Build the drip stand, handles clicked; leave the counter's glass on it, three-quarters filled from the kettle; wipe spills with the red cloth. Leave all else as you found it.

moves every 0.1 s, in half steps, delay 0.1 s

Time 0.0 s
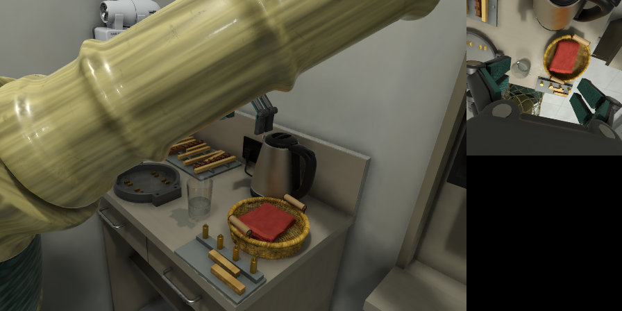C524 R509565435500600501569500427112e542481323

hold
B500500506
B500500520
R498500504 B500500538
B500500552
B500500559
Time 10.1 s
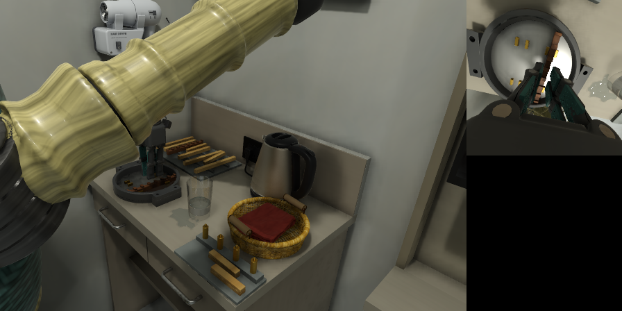C524 R447613471500600500569500428016e523492404

R530484576
R539496597
R545500609
R547500615
R547502615
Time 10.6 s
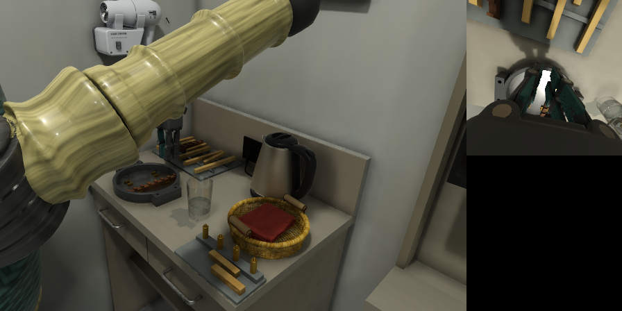C524 R457610497500600499569500428016e522501411

R548502617e474540544
R540500616e465538548
R519500610503498501500e455538555
R499500602e447538558
R484502586
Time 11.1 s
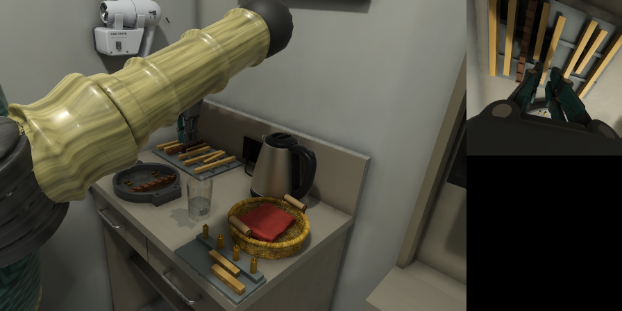C524 R465610528499600499569500428016e511512425

R479504565
R484506537503500498500
R491510516
hold
hold
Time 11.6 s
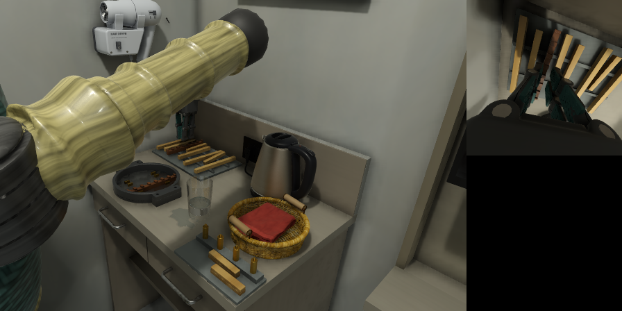C524 R462612537500600500569500428016e504517431

hold
R498506497
R494516495
R493526493
R494530495
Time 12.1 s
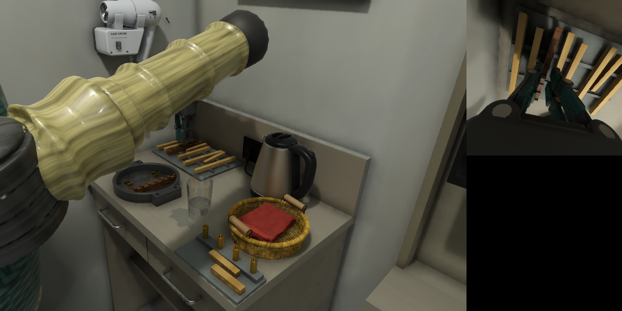C524 R461615536500600500569500428016e504518432

R498528497500502500500
R499522498
R500512500
R500502500500500500484
hold
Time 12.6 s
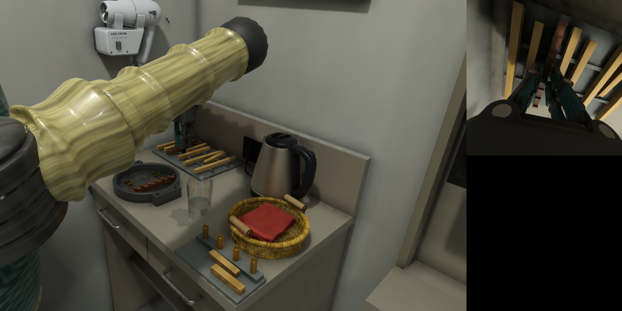C524 R461620536500600500569500427015e504521432

hold
hold
R500498500
R500486500
R499474498
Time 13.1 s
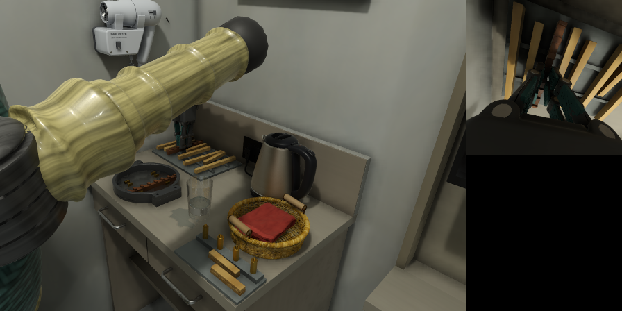C524 R461619536500600500569500427011e504520432

R501460494
R505458489
R516470467
R524488443
R517498425e546466454
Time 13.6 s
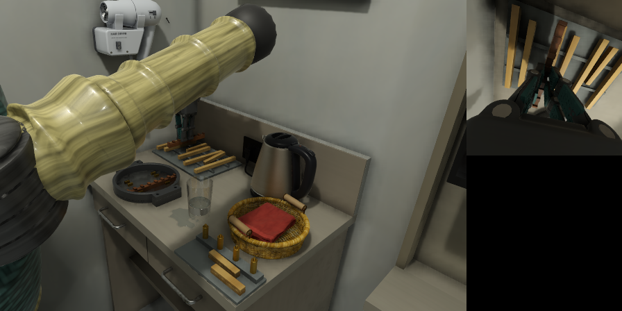C524 R464611529500600501569501427011e511513426

R499498416e539460454
R464498408
R436498403
R424500399
R420500400
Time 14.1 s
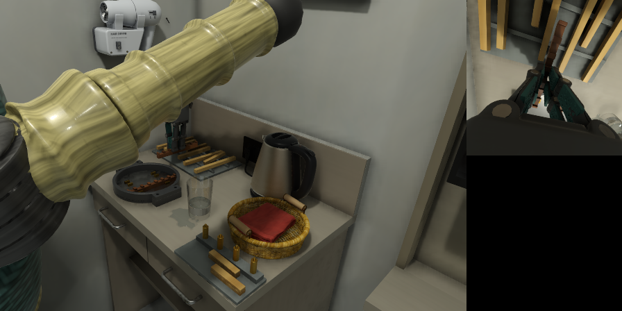C524 R454611504500600501569501427011e517502416

R420500400e489460488
R424500402e484460491
R435498419
R450502437
R470510463
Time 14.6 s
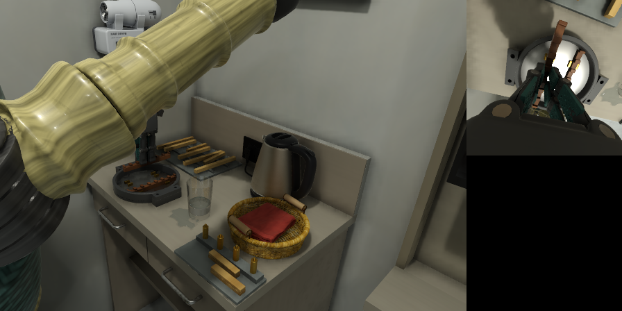C524 R436611480500600501569501427011e514493413

R484514484
hold
hold
R500500500
hold
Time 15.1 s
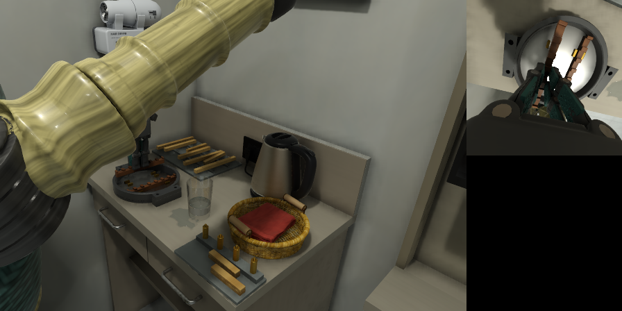C524 R434613478500600500569500428011e514493414

hold
hold
R500510500
R500522500
R500532500
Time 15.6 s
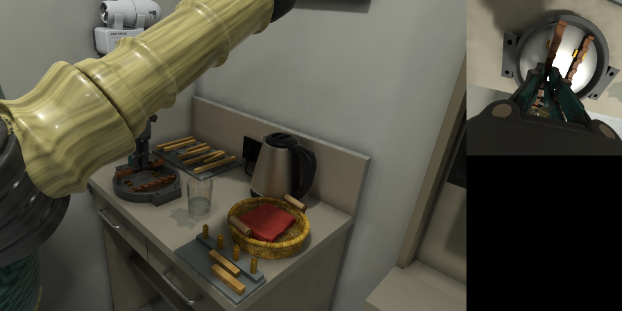C524 R434615478500600500569500428011e513494415

R500536500
R500530500
R500520500
R500512500
hold
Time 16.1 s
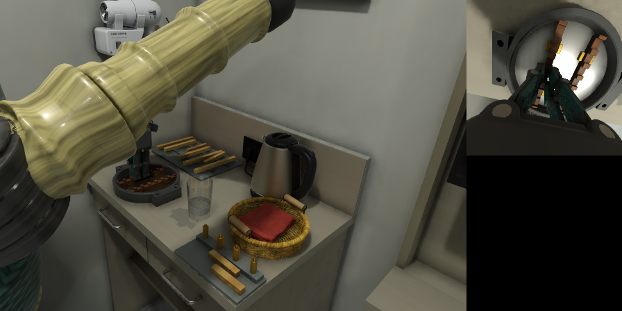C524 R434622478500600500569500428011e513498417

hold
R500502500500500500510
R500502500500500500504
hold
hold
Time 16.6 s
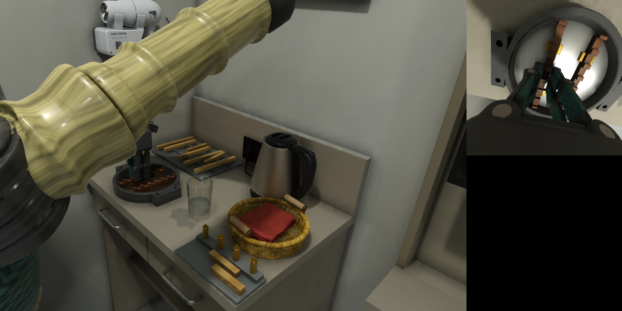C524 R434622478500600500569500428016e513498417

R498492501
R498482501
R502470503
R507458510
R518458526502500499500
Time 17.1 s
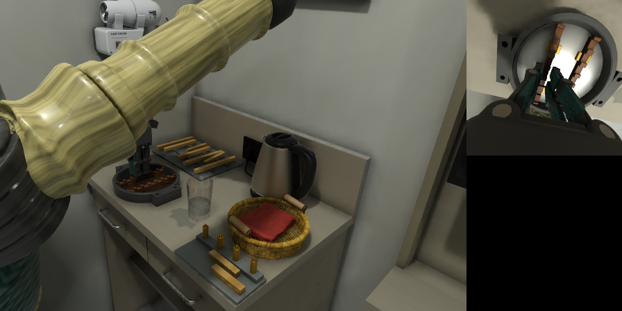C524 R435616479500600500569500428016e514496415

R531472549503498498500
R546488571504498495500e496506505
R556498590504500495500e493514514
R562500598505500494500
R563500600505498494500
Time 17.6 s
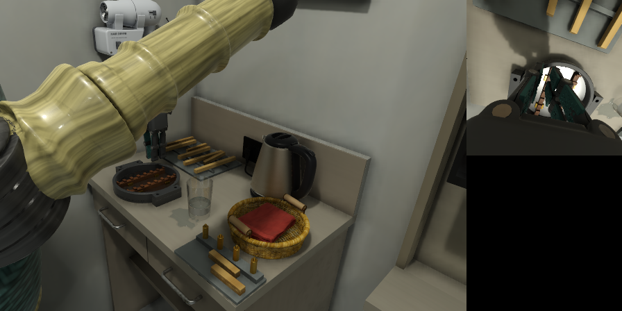C524 R447612499503600504569500428016e514498417

R563500600505498494500
R564500601507498493500
R562500598507498493500
R560500595508498494500
R553500585507500495500e478528527
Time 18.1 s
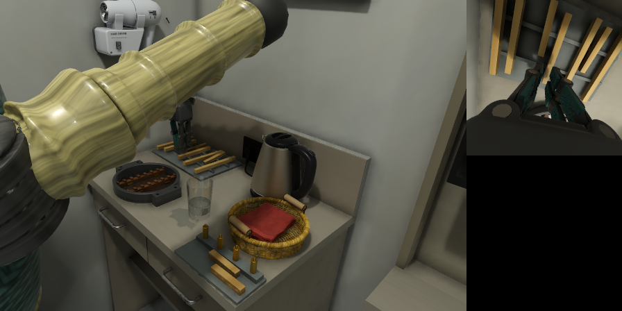C524 R465612526508599508571500429016e511508424

R543500570505500494500
R528504549
R514508524
R506508508
R502504503
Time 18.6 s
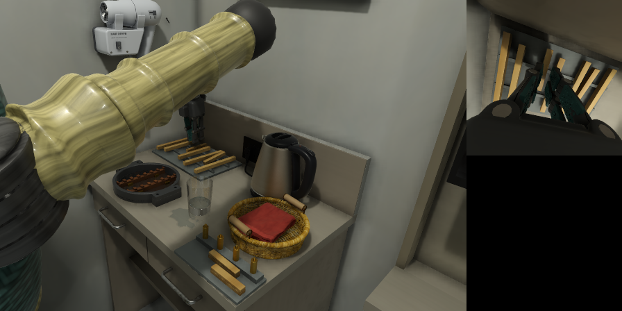C524 R472614537510599510571500429016e507513428

hold
hold
hold
R497506499
R498516501
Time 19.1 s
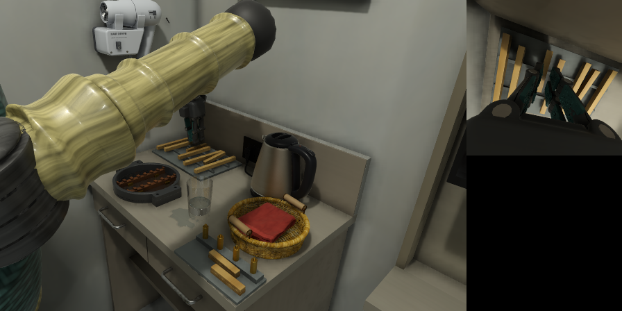C524 R472614538511599511571500429016e507513428

R498526501
R499528503
R499524503
R498518501
R500510500
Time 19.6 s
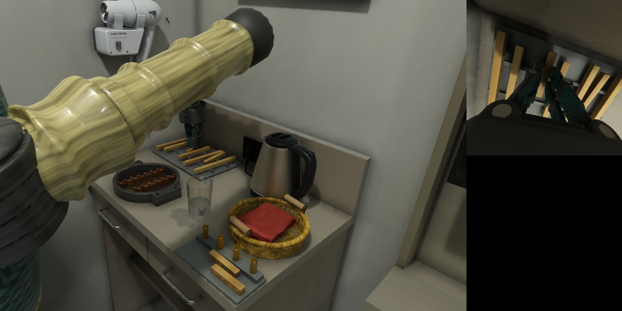C524 R472620538511599511571500429016e507517430

R500510500500500500484
hold
hold
hold
R498506501
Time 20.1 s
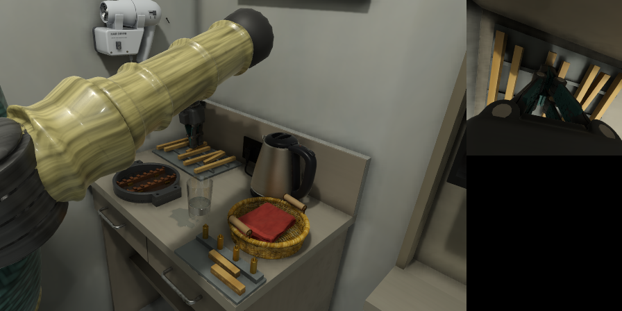C524 R472620538511599511571500429000e507517430

R497494499
R496480498
R497462495501502502500
R495454489501506502500
R485470471501518502500
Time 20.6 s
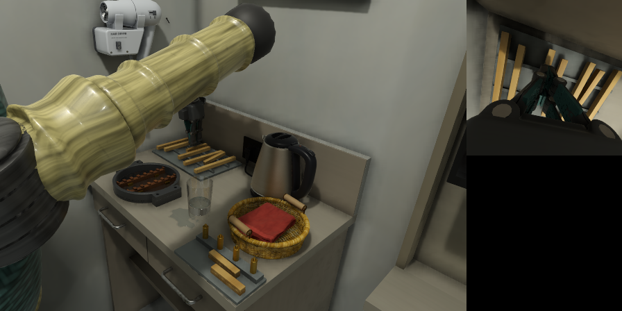C524 R471613537510599511569501428000e507513428

R470488448499534503500
R453498421499548506500e500446478
R441498400499560506500e499436474
R436498389499566506500e498436472
R437498390500566507500e494440473
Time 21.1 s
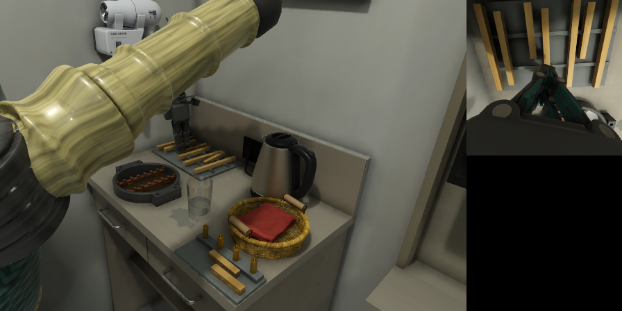C524 R458612514510599507529503404000e508498421

R437500390498566508500e489442473
R435500387498568508500e483442475
R432498386498568508500e480440477
R433498388498568508500e474442479
R436500389498566508500e467442479
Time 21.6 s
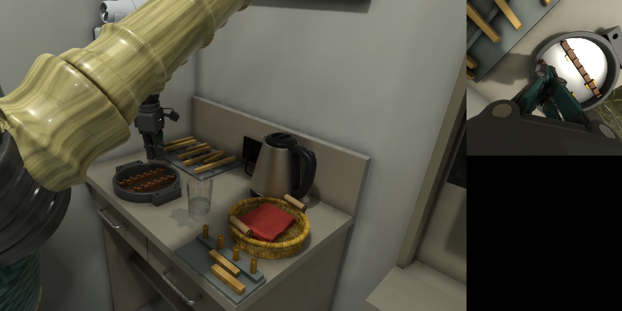C524 R441612484505600502466504406000e502480414

R439500396497562507500e462444483
R446498411497554507500e461450485
R458502432499542506500
R475510459498526504500
R490512482498512501500
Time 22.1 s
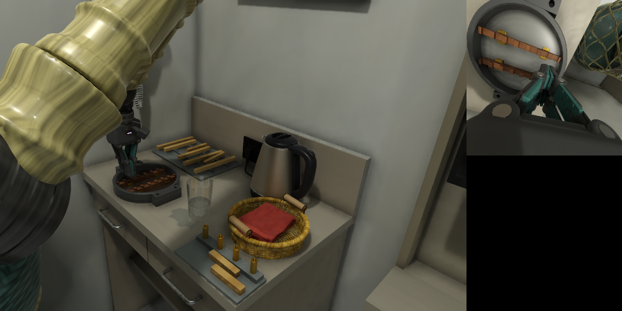C524 R428613462501600500429501430000e492469411

R497510495498504501500
hold
hold
hold
hold
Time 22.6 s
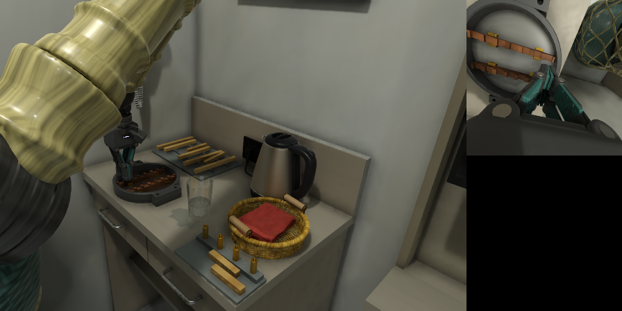C524 R428614462500600500428500431000e492469412

hold
R501490502500498500516
R506482508500494500500
R517484529502482499500
R530492552501470497500
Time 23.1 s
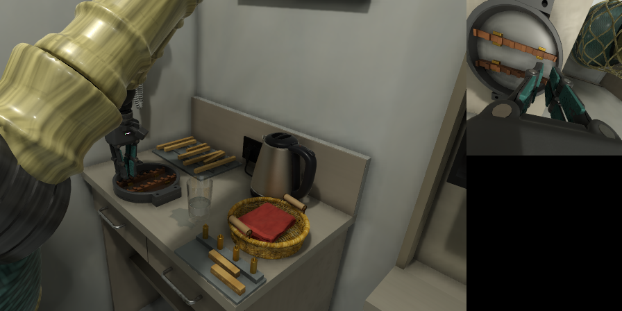C524 R430611465501600500432501426016e495470410

R544500579499454496500
R556502597500440493500e538558520
R563502607500436493500e532558522
R564500611500432493500e527560522
R564502611502432492500e524562525
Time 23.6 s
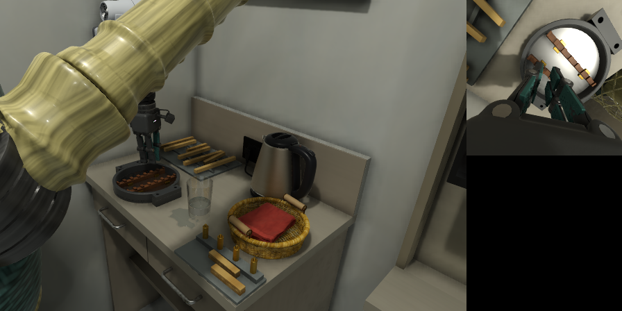C524 R445611491506600501480502402016e505485416

R565502613502432492500e517558525
R564502611502432492500e511558527
R564502611503432493500e508560526
R564502611503432493500
R560500606502436492500
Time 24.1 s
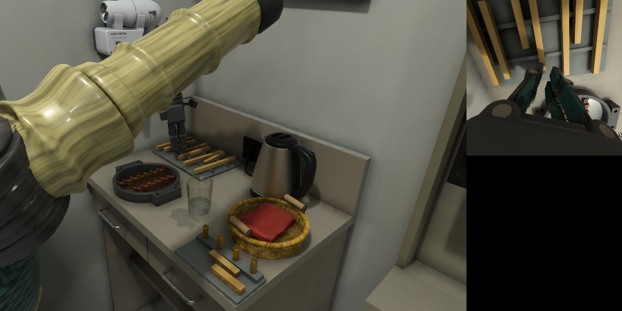C524 R463612521510599506543502410016e509503423

R549500590503446493500
R537502569504458495500
R522508543502474496500
R509512520502488496500
R500510507502496499500
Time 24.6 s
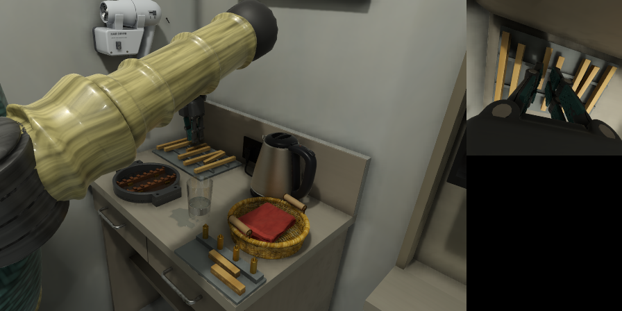C524 R472614537511599510570500429016e507514428

hold
hold
hold
R500506500
R501514502
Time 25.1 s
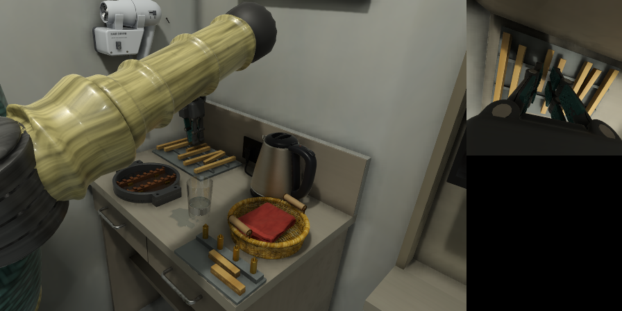C524 R472614538511599511570500429016e508514428

R499524503
R501530504502500499500
R499526503
R501518502
hold
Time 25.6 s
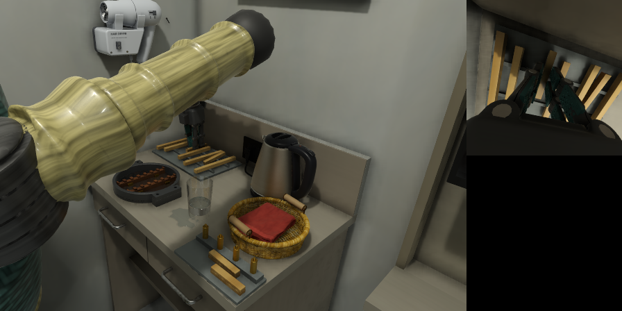C524 R472621538511599511570500429016e507518430

R500502500500500500484
hold
hold
hold
R499498498
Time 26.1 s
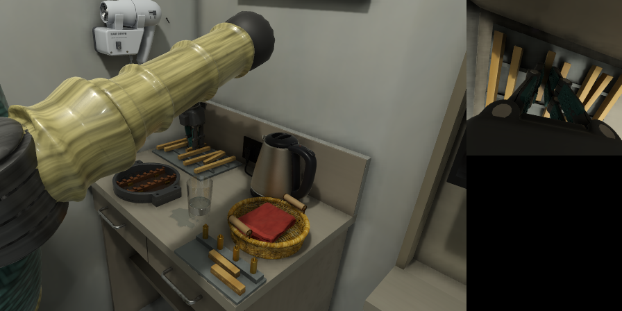C524 R472621538511599511570500429012e507518430

R497486499
R496474498
R497460495500502500500
R496456491500508500500e499468491
R485470471499520503500e501462487
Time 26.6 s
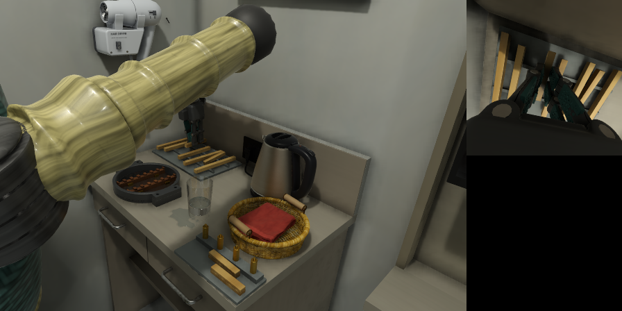C524 R471614537511599511568500427012e507513428

R468488447499532503500
R453496421499546506500
R442498401500558507500
R437498390498566508500e498438472
R435498387498568508500
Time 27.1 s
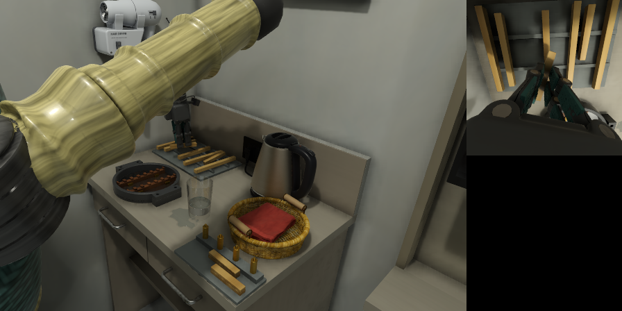C524 R458612515510599507529504404012e508498421

R435500387497568507500
R435500387497566507500
R435500387498566508500e481442476
R435498390498568508500e474440476
R435498390498566508500e468442478
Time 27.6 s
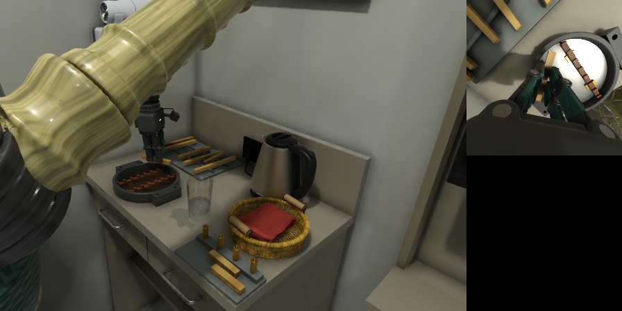C524 R441612484506600502466504406012e503481414

R438500395498562508500e465444480
R446500411497554507500
R457502430499544506500
R475508459499526503500
R488512482499512503500
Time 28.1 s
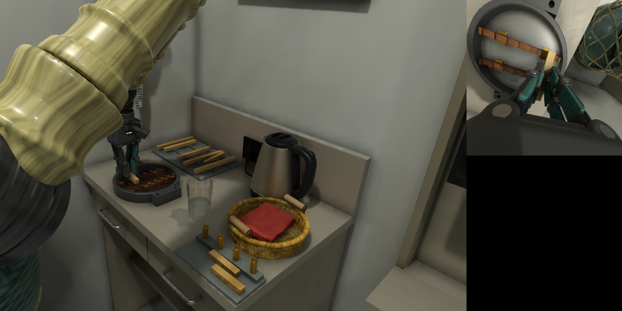C524 R428613462501600501429501430012e494469411

R497510495
hold
hold
hold
R498506501
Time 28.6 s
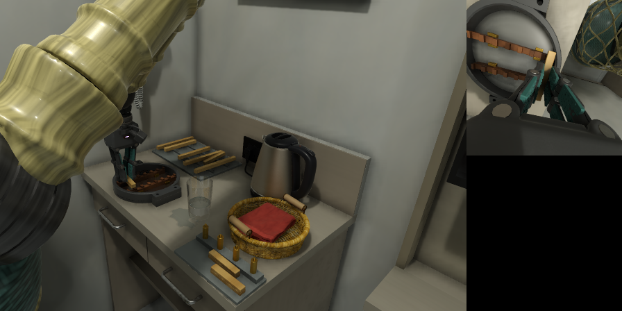C524 R428614462500600500428500431012e494470411

R500514500500498500500
R500520500
R499520498
R499518498
R500514500
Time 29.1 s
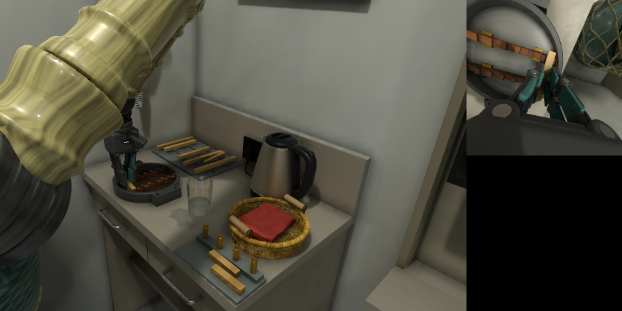C524 R428619461500600500428500430012e493472414

hold
R500508500
hold
hold
hold
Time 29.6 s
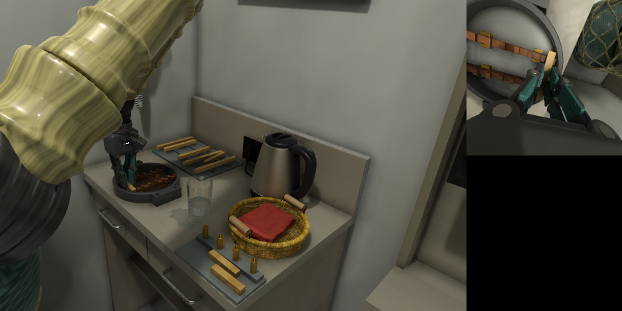C524 R428619461501600499428500431012e492473415

R498504501
R500502500
R501502502
hold
hold
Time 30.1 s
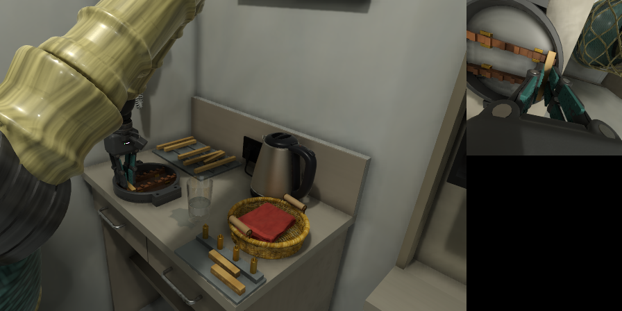C524 R428619462500600500428500431012e493473414

hold
R501506502
R501508502
hold
hold
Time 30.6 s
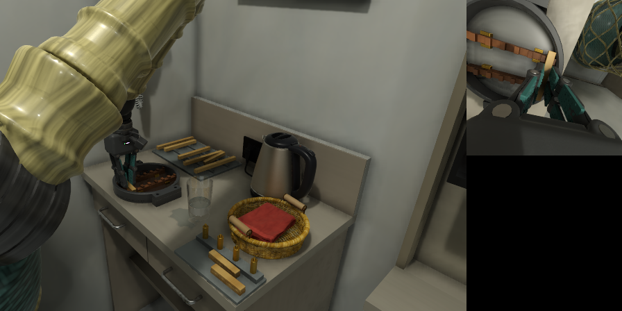C524 R428619462501600499428500431012e492473415

R500504500
R500502500
R499502498
R498502497
hold
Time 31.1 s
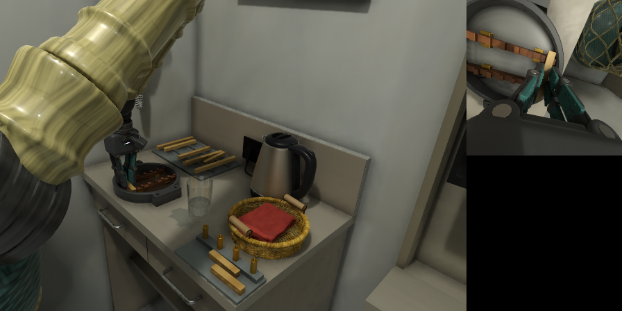C524 R428619462500600500428500430012e493472414

hold
R499506498
R499508498
hold
hold
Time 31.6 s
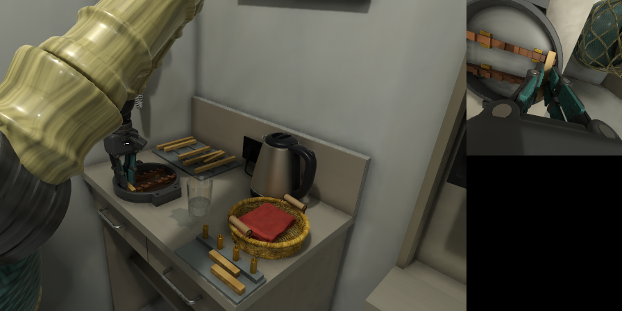C524 R428619461501600499428500430012e492473415

R498504501501500502500
R498502501
R501502502
R504502502
R505502504
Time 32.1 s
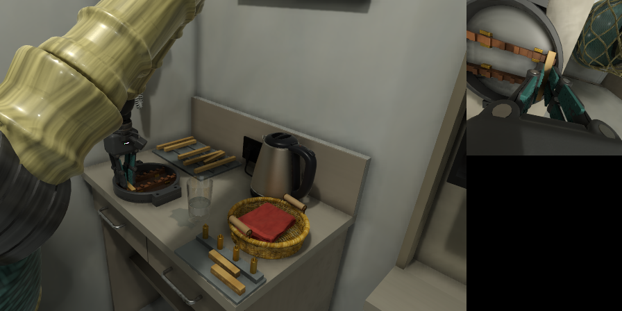C524 R428619462500600500428500430012e493473414

hold
R500506500
R500508500
hold
hold
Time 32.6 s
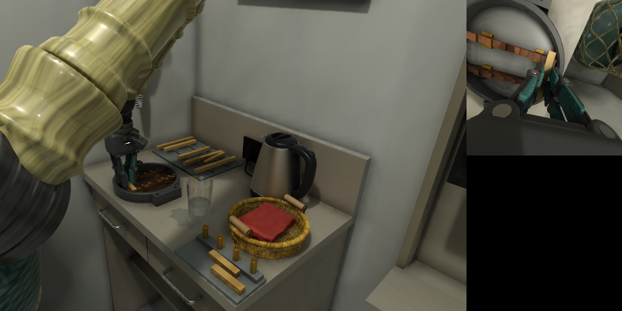C524 R428619462501600499428500430012e493473415

R497498499e496494498
R497490499
R499484498
R499482498
R499488498
